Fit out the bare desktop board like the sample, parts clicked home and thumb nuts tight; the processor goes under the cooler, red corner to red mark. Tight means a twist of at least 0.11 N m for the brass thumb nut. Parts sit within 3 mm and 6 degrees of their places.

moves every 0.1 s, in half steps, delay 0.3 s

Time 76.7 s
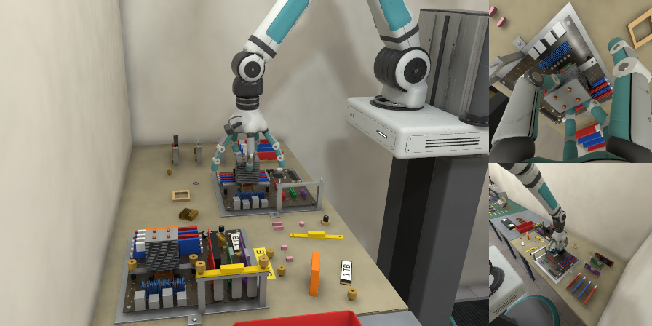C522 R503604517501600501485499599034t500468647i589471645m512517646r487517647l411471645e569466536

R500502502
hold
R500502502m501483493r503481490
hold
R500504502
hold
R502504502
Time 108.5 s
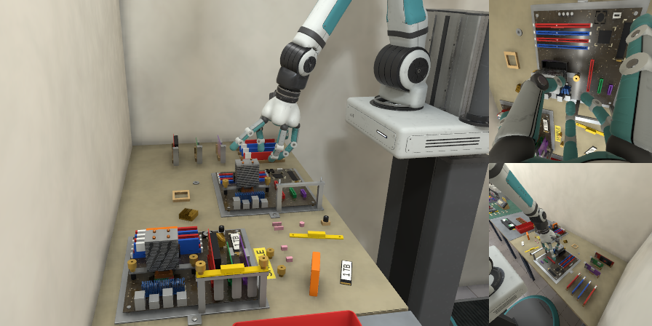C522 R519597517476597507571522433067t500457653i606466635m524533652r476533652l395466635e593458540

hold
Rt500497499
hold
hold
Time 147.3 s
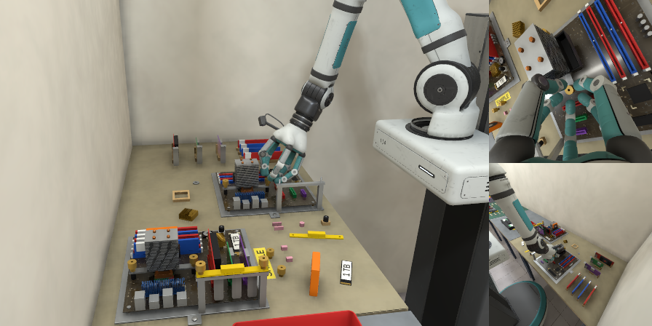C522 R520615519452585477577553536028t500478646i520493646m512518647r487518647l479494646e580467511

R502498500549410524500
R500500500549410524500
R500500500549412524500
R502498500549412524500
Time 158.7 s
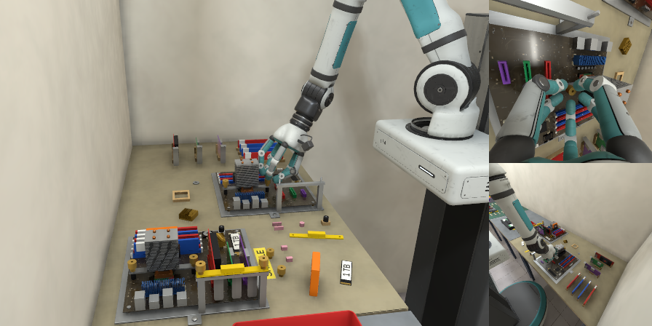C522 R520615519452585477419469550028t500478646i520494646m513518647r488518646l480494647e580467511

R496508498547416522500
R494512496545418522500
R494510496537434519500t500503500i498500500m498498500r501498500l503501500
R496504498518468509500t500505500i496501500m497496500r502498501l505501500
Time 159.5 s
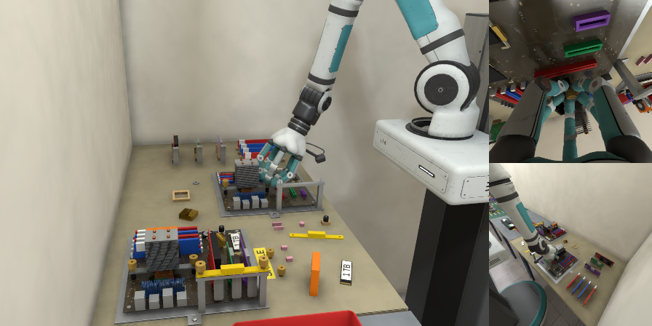C522 R519617518452585477434448446019t500483646i517494646m511515647r489513646l483494647e577468513

Rt500499500i495502500m499499500l500500499
Rt500502499i499501499m498497498r501502501l504501498
Rt500506497i495502496m495493495r504498498l509502495
Rt500509496i491503494m492490493r506494496l513504493
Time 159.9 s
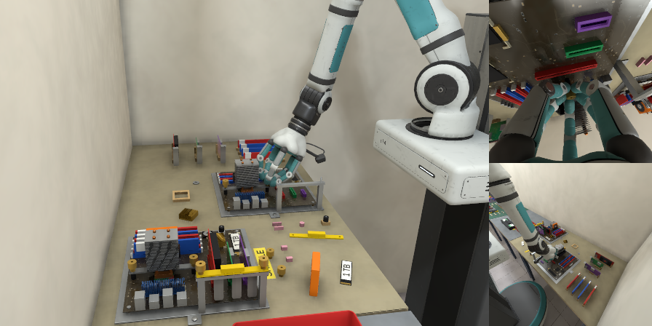C522 R519617518452585477434448446017t500485647i513496647m510513648r488514645l485496648e577468513

Rt500510495i488504493m491489492r507493495l515505492
Ri489503494l514505492
hold
Rr506493495
R498498498490518494500
R498498498469554485500
R500498498455580480500
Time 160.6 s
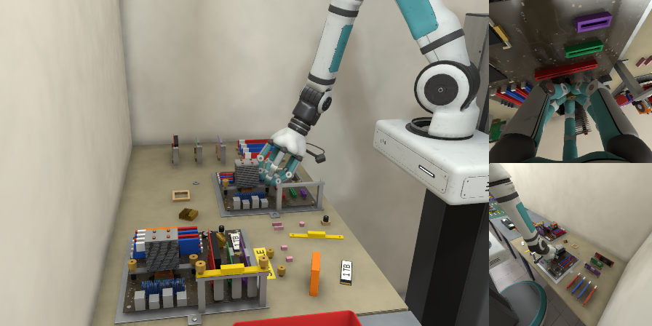C522 R519618518452585477434448446014t500487647i513496646m509512647r489513645l487496647e577469513

R500498498449588478500
R500498498447590476500i490505494m488490492r503491496l513503493
R498498498447592476500
R498500498447592476500i490506493m486491491l513500493
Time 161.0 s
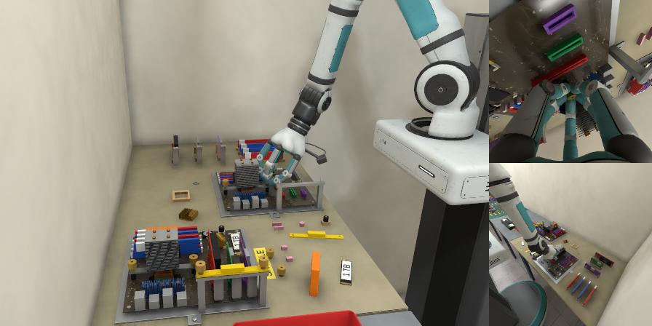C522 R519617518452585478414450491014t500487647i513495646m511511647r491514644l487497646e577468513

R498500500447590476500i490507493m484492491r502492496l513498494
R498498500449590476500
R498498502449592476500t500507496i490509493m480494491l513495495
R498500502447592476500
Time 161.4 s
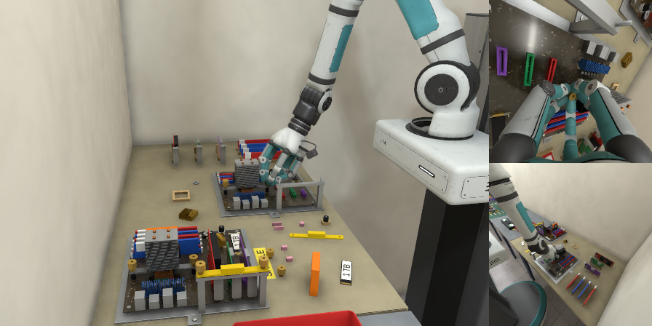C522 R519618518453585477427476564013t500488646i512494646m514510647r491512644l487499645e577469513

R498500502447592476500t501507496i490510493l514493494
R500500502447592476500
R500500502449592476500i490513492m485492491r500494498l514493494
R500500502449592476500
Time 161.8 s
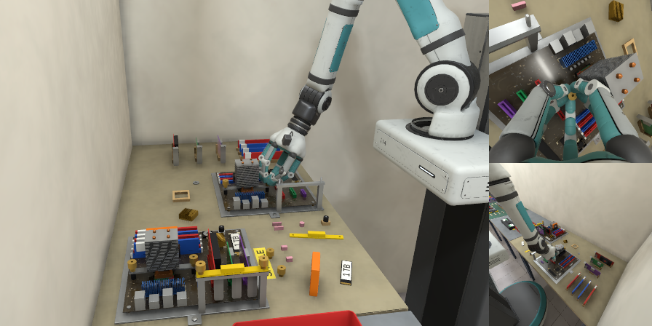C522 R519617518453585477483517597012t500488646i513493646m511511647r492511643l487500646e577468512

R502502502449592476500t501508496i493514494r499493498l508502496
R504504502447592474500t501508495m486492492r500491497l507506496
R504504500447590474500t501508495m488491492r502492496l507509495
R506504500447590474500
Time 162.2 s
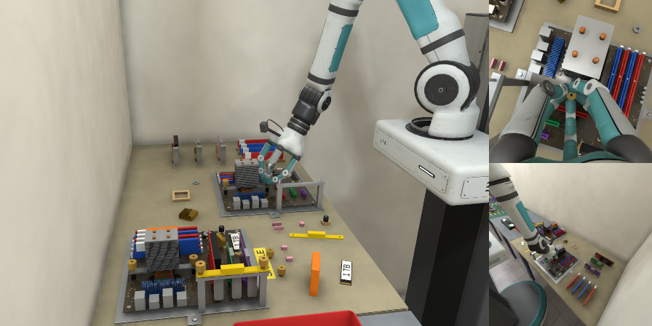C522 R518617518452585477550548572012t500487647i511492645m509512646r490512644l491490646e577468512

R506504498449592474500t501508496i493507495m488493493l511509493
R504504496449592474500
R504504496447590474500t501508496i490501495m487497495
R504504496447590474500t501508496l515505492
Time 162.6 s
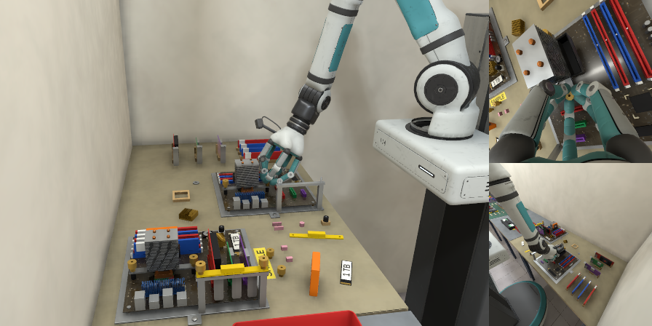C522 R518617519452585477587550503012t500487646i512499645m509509645r489512645l486492648e577468512

R504504494449592474500t501508496l516503492
R502504494449592476500
R500502494449590476500t501508495i494506496m487500496r501489495l518499491
R500502496447590474500t501508495i495508496m487502497l519496491
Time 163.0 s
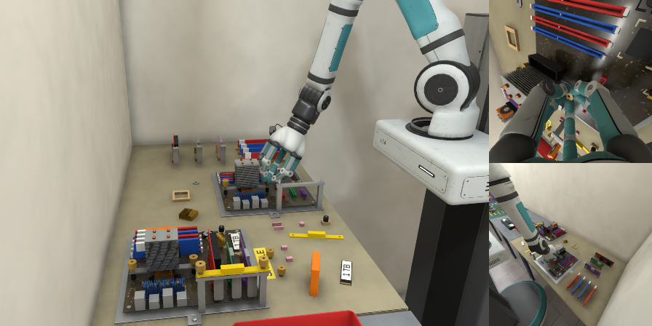C522 R519617519452585477570521432011t500488646i509495645m510507645r490513645l484497648e577468513

R498502496447590474500t501508495i496509496r499488495l519494490
R500502496449588476500t501507496i496510496l519492491
R500502492465562483500i494506496r503495498l517500490
R496502494t500504498i497504498m490502498r503498499l509507495
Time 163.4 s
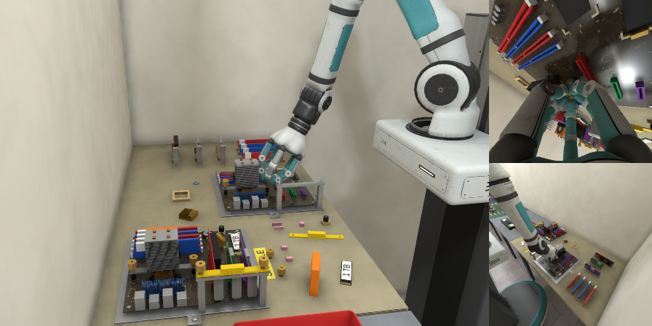C522 R519617519452585477511480403010t500489645i508493644m512504645r489510643l485498648e577468513

R494502496496506498500t500502499i500504499r502499500l505509496
hold
Rl506507496
R500500498500500500500i499504499l506506496
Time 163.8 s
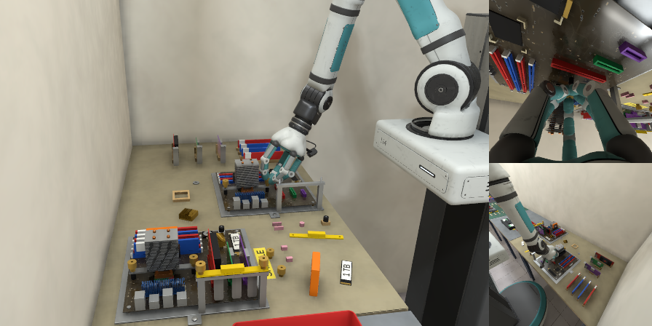C522 R519617519452585477475462411009t500490645i508494644m510507645r489510643l492491646e577468513

Rr501499500
Ri498503499m492501498r503497499l508505495
Rl508504495
R500500500r504496497l506507496
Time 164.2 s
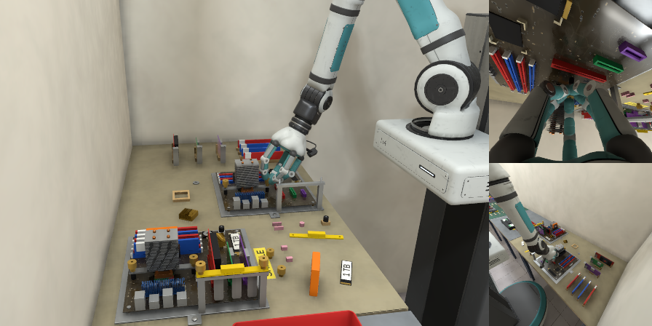C522 R520617519452585477475462411010t500490645i508495644m509508646r489511644l490492646e577468513

hold
Ri500503499m495496496r504499498
Rl507506496
Rt500501499
R500498500i499502499
Ri499501499m494496497l506505496
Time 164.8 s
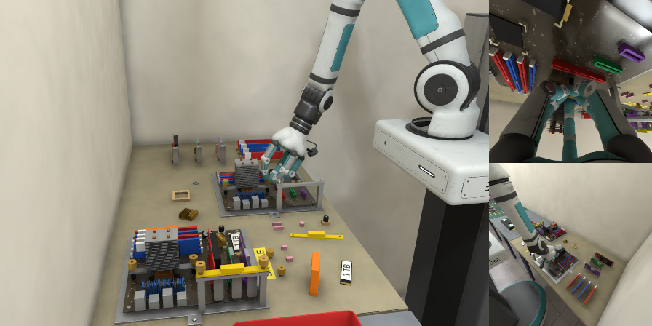C522 R520617519452585477475462411010t500490645i509497644m509509646r489512644l489494647e577468513

Rm493496497l507506496
Rt500502498i499501498m491495496r505497498l507506495
Rt500501499i500500498m491496496r504497498
Rt500497500i505499500m494500498r503499499l501504497
R500500500t500491502i511497503m498505500r500503501l494502500
Rt500488502i514497504m500508501r499505502l490500501
Rm500509501r498506502l491499501
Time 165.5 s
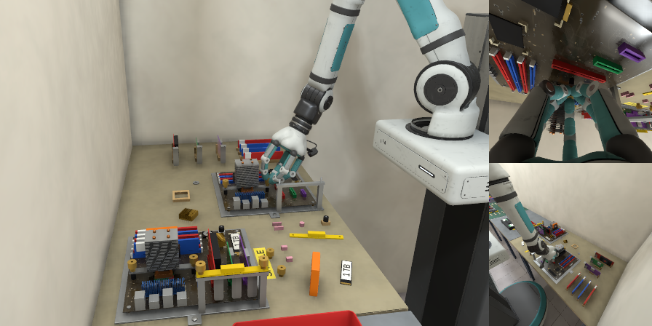C522 R520617519452585477474461411010t500490644i511498643m509509646r489512645l488494646e578468513

Ri505498501m501508500
R502496498i501499500m502504500l498499500
R504488498i499499500m502500500r500501500
R506480500t500501500i498499500l501500500
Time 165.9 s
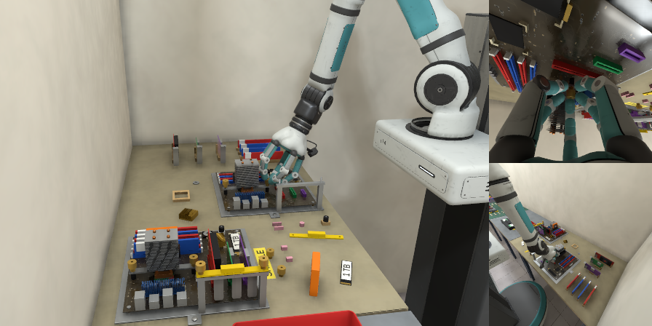C522 R520617519452585477474461411025t500478646i524495647m509517647r488517646l479494647e577468513

R510476504r500499500
R512478506i498500500m501499500
R508488504
hold
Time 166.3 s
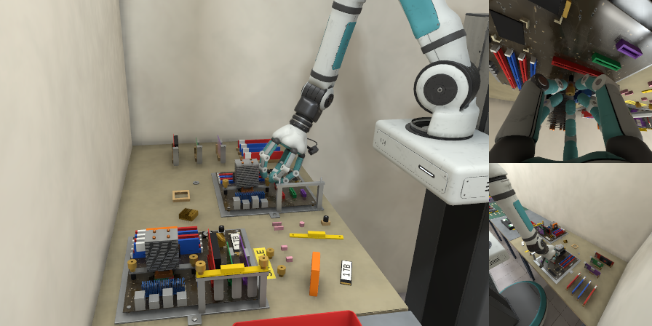C522 R520614519452585477474461411028t500478646i523494647m511518647r487518646l479494647e581466511

Ri499500500
hold
Rt500500501i499500500m501500500
hold
hold
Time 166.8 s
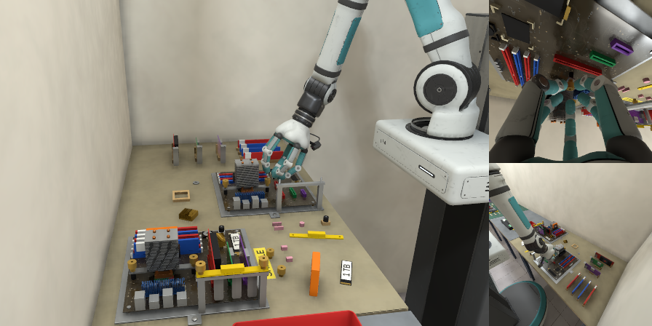C522 R522612520452585477474461411027t500478647i521494647m513517647r487517647l479494647e583465510

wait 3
R500488500508486502500
R500478500520468503500
R500470498530448507500
R498466498538434507500
R496466498542422506500
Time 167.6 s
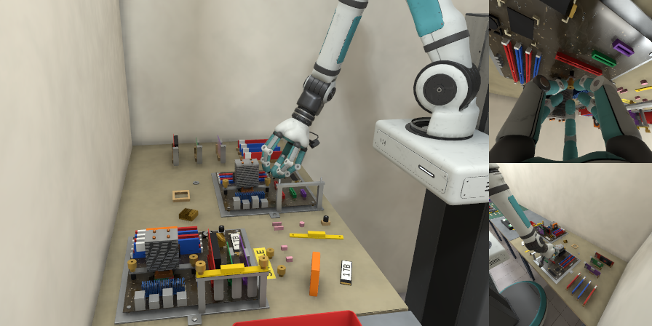C522 R522610520454586478486468406027t500478647i521494647m513517647r487517647l479494647e585464508

R494468498544416508500
R492470498542414506500
R490472498540414504500
R488476496538412505500
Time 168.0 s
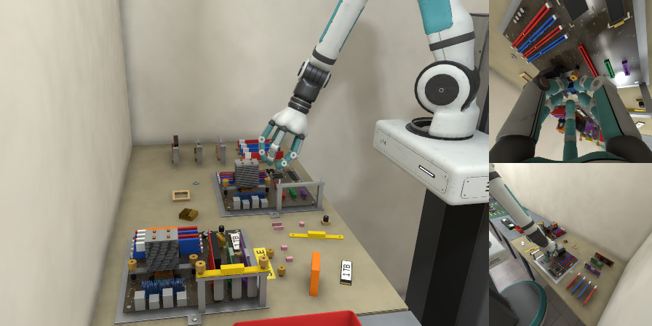C522 R521603519461590481542499409027t500478647i521494647m513517647r487517647l479494647e591460501

R488478496536410505500
R484480497534410503500
R482484495532410501500
R480490495530408501500
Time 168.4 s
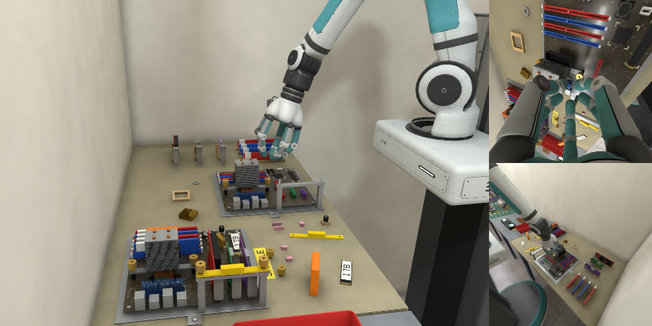C522 R518597519470594485589522460027t500478647i521494647m513517647r487517647l479494647e593459497

R478494495528408499500
R478496495526408499500
R480498495524408497500
R480498495522406497500
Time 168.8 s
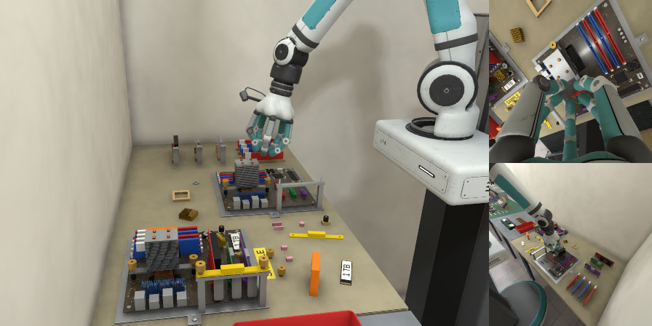C522 R514595518479597490592524533027t500478647i521494647m513517647r487517647l479494647e591460496

R480500495520406495500
R480500495516406493500
R480498495514404493500
R480498495512404492500
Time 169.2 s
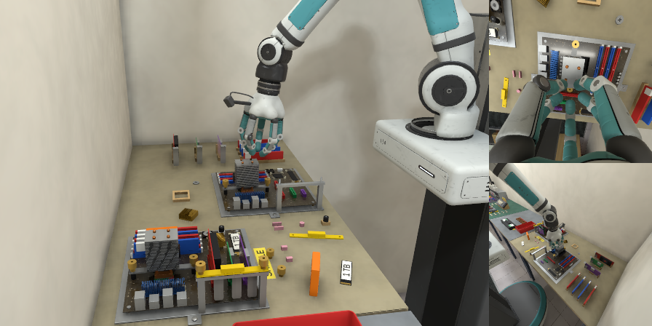C522 R509595517488599494546511588027t500478647i521494647m513517647r487517647l479494647e585461496

R480498495512404492500
R480498497510404490500
R482500497506404488500
R480500495504404488500
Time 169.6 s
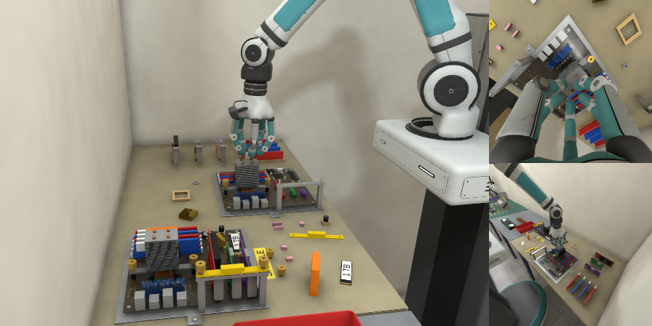C522 R505595515497600499474501597027t500478647i521494647m513517647r487517647l479494647e579464496

R480498495502404488500
R480498495499406486500
R480498495497406484500
R482500495495404482500
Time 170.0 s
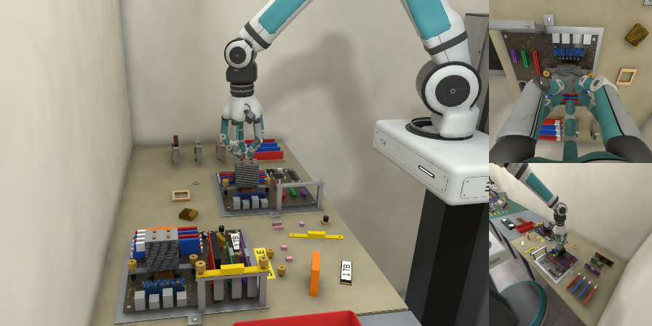C522 R500595514506600503416504554027t500478647i521494647m513517647r487517647l479494647e572467496

R482500495493404482500
R480498495489406482500
R478498495487406480500
R478500495487406478500
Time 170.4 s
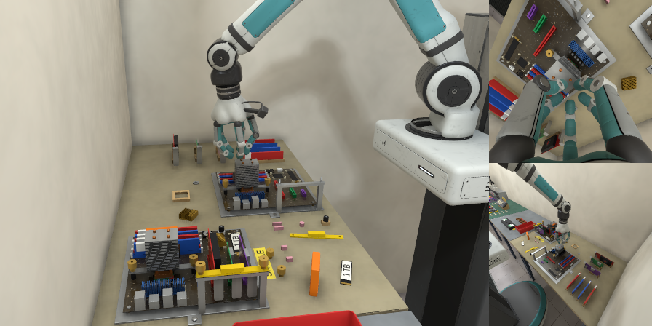C522 R496595513516598508403517484027t500478647i521494647m513517647r487517647l479494647e565471495

R480504495485406479500
R482506495481408477500
R482510495479408475500
R482514497479408475500
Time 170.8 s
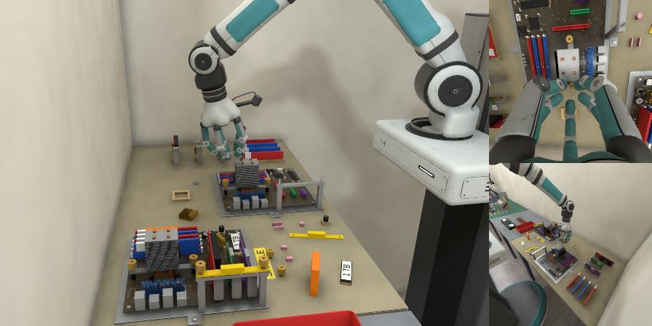C522 R491595512525596512442524423027t500478647i521494647m513517647r487517647l479494647e558476494

R486518497477410475500
R488522496473410473500
R490524498471412471500
R492528498469412471500
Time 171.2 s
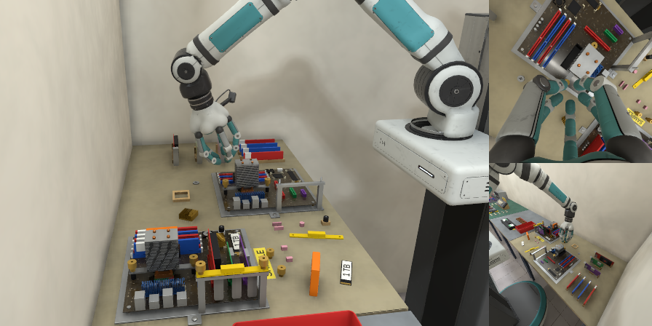C522 R487599511534593516510514401027t500478647i521494647m513517647r487517647l479494647e550483493

R496530498467414471500
R498530500467420471500
R498530500469426473500
R500528498475442477500
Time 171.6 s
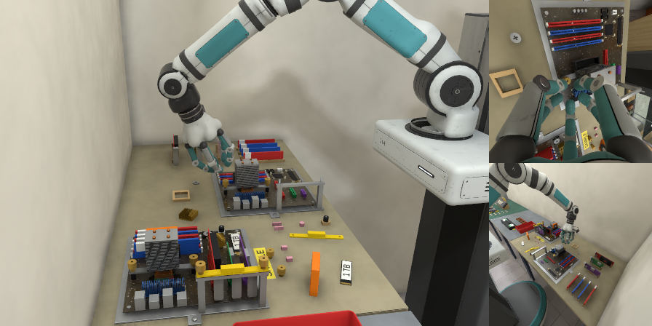C522 R485605511542588520569483430027t500478647i521494647m513517647r487517647l479494647e543492492

R500520500481460485500
R502510502490480492500
hold
hold
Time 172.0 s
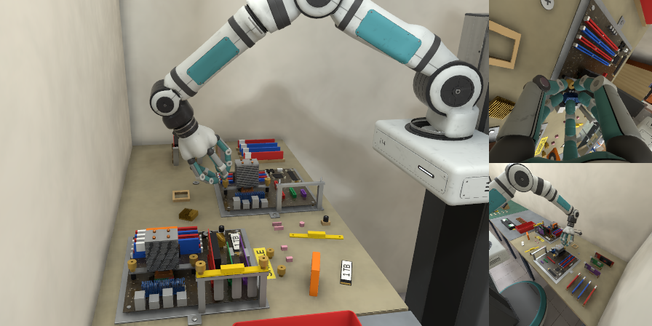C522 R484611511548585523587459472027t500478647i521494647m513517647r487517647l479494647e538499491

hold
R500498500500500500500
hold
hold
hold
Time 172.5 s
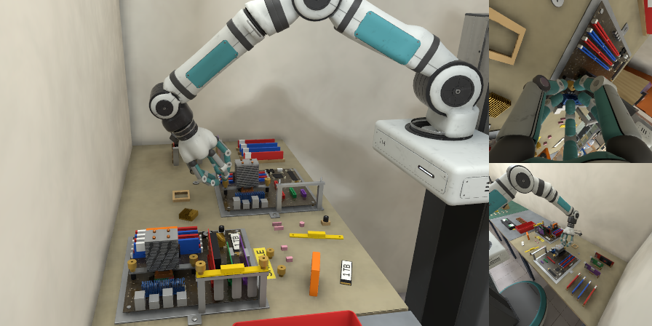C522 R484611511548585523587458474027t500478647i521494647m513517647r487517647l479494647e538499491

R506506504
R510512506
R512516506
R512518506
R512518506
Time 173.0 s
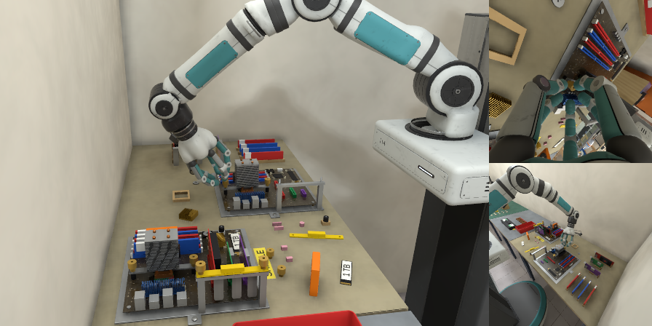C522 R485612511548585523587458474027t500478647i521494647m513517647r487517647l479494647e537499491

R512516506t500503500i498500500m499499500r501499500l502500500
R508508504t500506500i495501500m497496500r503496500l505501500
Rt500506500m500501500l505501500
Rt500506500i495501500m500501500r503496500l505502500
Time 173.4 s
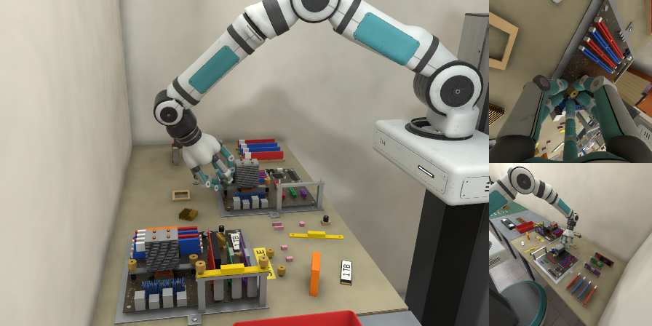C522 R487617512548585523587458474027t500479647i521494647m513517647r487517647l479494647e537500492

Rt500506500i495502500r503496500l505502500
Rt500506500i495502500r503496500l505502500
Rt500501499i499500499r501499499l506502499
Ri500500499l504501499
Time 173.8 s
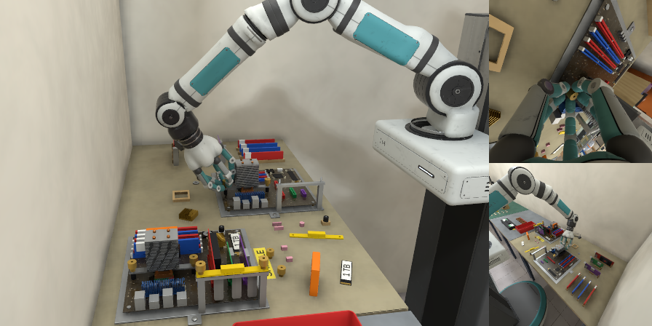C522 R488617512548585523587458474018t500486647i516495647m512516646r490513647l485495647e537500492

Rt500506497i493502497m497496498r504494497l505501497
Rt500510496i488504494m494492495r507490494l509503494
Rt500511495i485505492m491490494r509488493l512504492
Rm492490493r509488492
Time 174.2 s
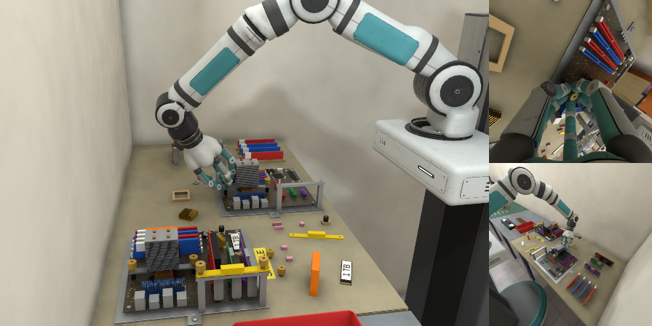C522 R487617513548585523587458474014t500489647i513495647m512516646r491512647l489497646e537500492

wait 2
R504500500504506502500i488506493m492491494r509489492
R504500500520538511500
R504500500539572521500
R504500500547586524500
R504502500549590524500i487508492m489494495l511502494
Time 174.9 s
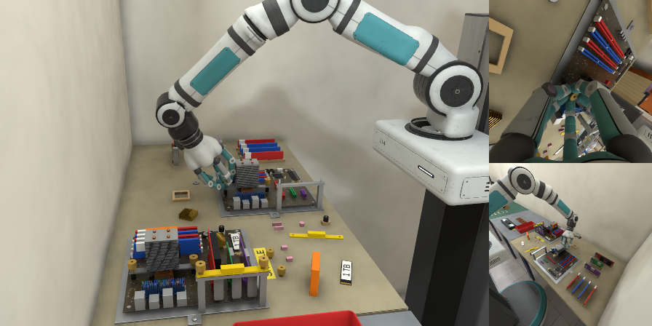C522 R487617513547585524585464461014t500489647i513495647m513515646r492512647l489497646e537500492

R504502498551590524500
R504500498551590526500i487511491m487495495r505488494l510501495
R504500498551590526500
R504500498551590524500i487515490m494493495r502489495l509500495
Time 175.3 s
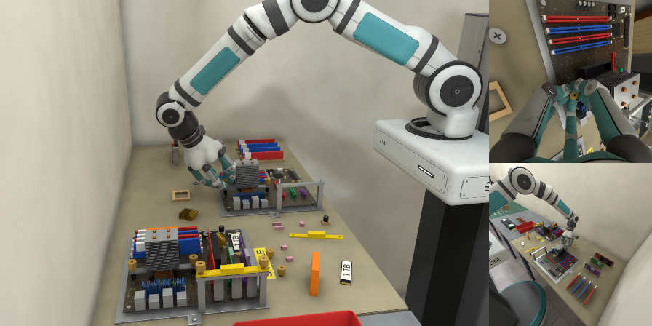C522 R487617513548585523543500410013t500489647i514492648m514513646r494512645l490497646e537500492

R504500496551590524500m498493496r501489496
R504498496551590524500i486516489m499493497r501489496l510504494
R502498496551590524500m501494499r501491497l510503494
R502498494551592524500
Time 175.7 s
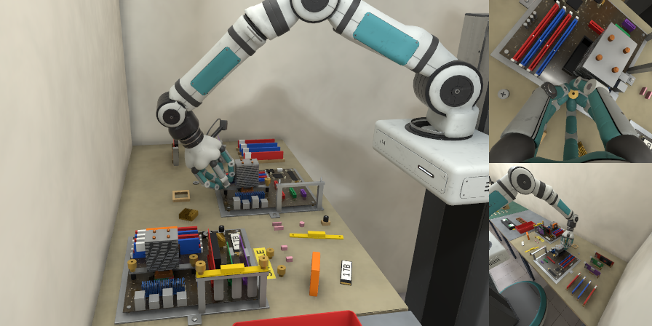C522 R488617513547585523475538411010t500487648i514490648m507513643r494509644l490495646e537500492

R502498494551592524500t500514492m503496500r501492497
R500498494551590524500
R500500494551590524500m506496501r502493497l513502492
R498500494551590526500
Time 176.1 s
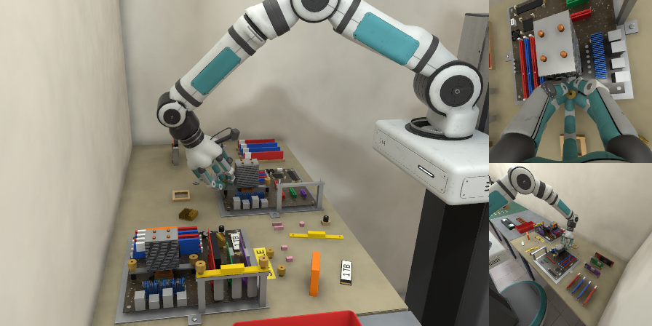C522 R488617513548585523422553467010t500485649i513491648m505512642r492508645l489495647e537500493

R496500496551590526500t500515491l515502491
R494498498551590526500i490512493m502495499r506493495l517502490
R494498498551588526500i491511494m499496499r508493494
R494498500551588526500t499512494i493509496m496498499r510491493l519501489
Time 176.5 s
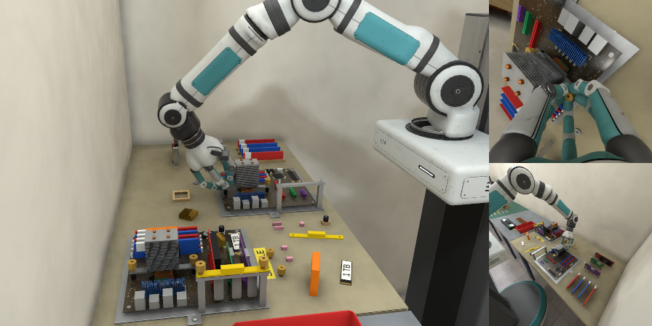C522 R489617513548585523417535543013t500488648i511495645m511512645r488509647l486495648e537500492

R494498502551590526500m495499499r512490492
R494498504551590526500t499510495i494506497m495498498
R496498506551588526500t499509495i494505497m494497497r513487490l513507492
R498496506551588526500
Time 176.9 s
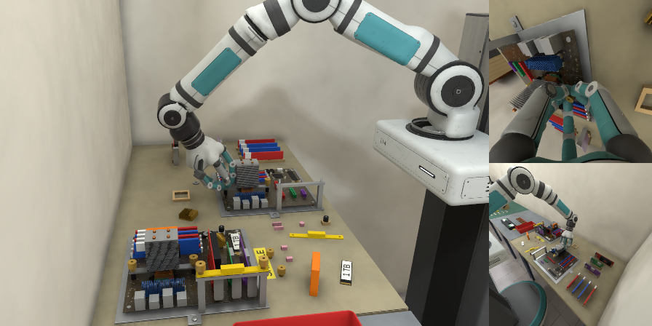C522 R488618512548585523462496593013t500491646i510498644m512512646r486512649l488494647e537500492

R500496506551590524500t499507496i496504498m494497497r514486489
R500496508551590524500
R502496508553590524500
R504496506553590524500t499506496m492498496r514485488l508505494
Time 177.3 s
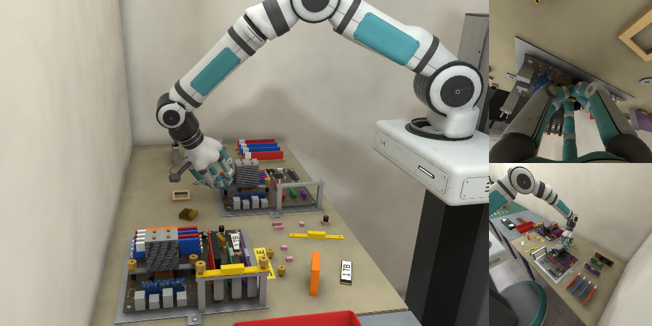C522 R487618512547585522531460586013t500493645i510499645m511512646r487514650l492495645e537500492

R506498504543572518500t499506497m491498496r514485488
R506498504522536509500t499505497m489498495r514485488l509504494
R506498502506510502500
Rt499505497m487497495l507504496
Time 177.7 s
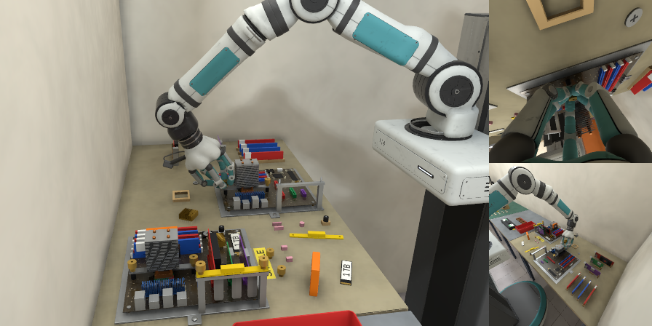C522 R487618512547585523578447533013t500493645i511498646m513512646r489514649l492496645e537500492

hold
R502498500500500500500
Rt500506497i495503497m487498495
Ri495502497
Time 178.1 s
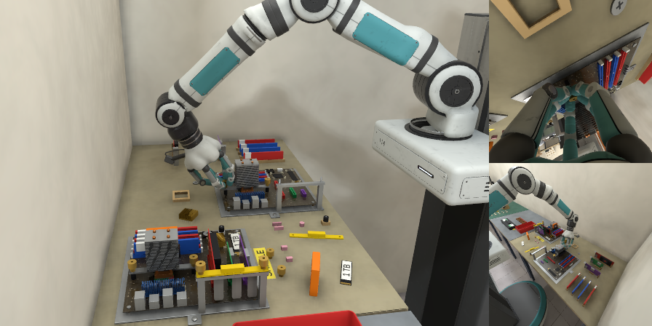C522 R487618512547585523580448529013t500493645i511498646m513513646r489514649l493495644e537500492

Ri495501497m487498494r514485488
R502498500500500500500
Ri495500498m486497494r514484488
Rt500506496
Rl506504495
Rt500504497i496500498m490497495r511488491l504504496
R504498502t500500499i499500499m497499498r504496497l499502499
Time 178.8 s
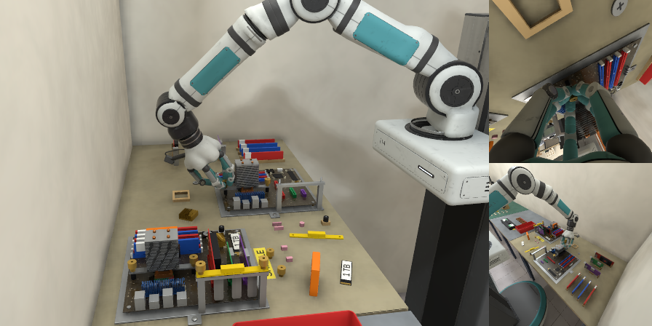C522 R487618512547586522581448529014t500493645i512499646m513513646r489515649l492497643e537500492

R508496502502500498500t500498500i501500500m501500500r499500500l497501501
Rt500497500m500501500l496502501
Rt500498500i501500500m500502500r500501500l495503501
Rt500498500m500502500r500502500l496502500
Rt500497500i503499500m501503500r499503500l496501500
Rt500490500i507498499m503506500r497504499l493498500
Rt500488501i509496499m502506500r498503498l492497501
